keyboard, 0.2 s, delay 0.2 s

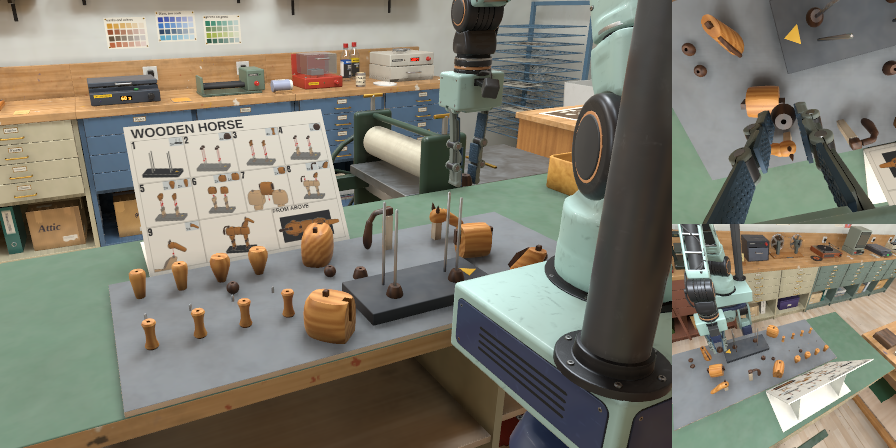R 234 291 988, 0 100 1, -91 1 -41, 27. Base. Camera 479, -1 37 93, 100 2 0

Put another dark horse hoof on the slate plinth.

> a15 r13 s31 x7
